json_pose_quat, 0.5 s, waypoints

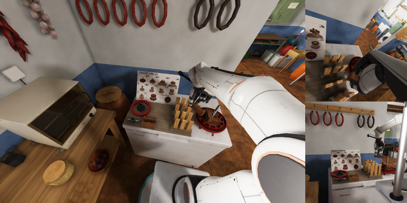R 543 -2 1125, -8 10 -99, 72 -68 -12, 22, tips 22 44 176, 34 87 178, 10 87 178, -14 61 80, -31 59 72. Base. Head 12 46. Camera 20 173 1636, 68 14 -72, 20 -98 0
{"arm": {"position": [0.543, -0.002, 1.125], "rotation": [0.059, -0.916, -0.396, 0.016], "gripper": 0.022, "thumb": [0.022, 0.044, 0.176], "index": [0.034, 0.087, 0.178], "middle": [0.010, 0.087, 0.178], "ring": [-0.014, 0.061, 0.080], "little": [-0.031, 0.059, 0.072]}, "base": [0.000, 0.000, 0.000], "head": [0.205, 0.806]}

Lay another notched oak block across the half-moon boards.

{"arm": {"position": [0.602, -0.144, 1.149], "rotation": [0.042, -0.985, -0.165, 0.004], "gripper": 0.007, "thumb": [0.025, 0.079, 0.163], "index": [0.031, 0.070, 0.171], "middle": [0.008, 0.069, 0.170], "ring": [-0.014, 0.061, 0.079], "little": [-0.030, 0.059, 0.073]}, "base": [0.000, 0.000, -0.001], "head": [0.204, 0.806]}
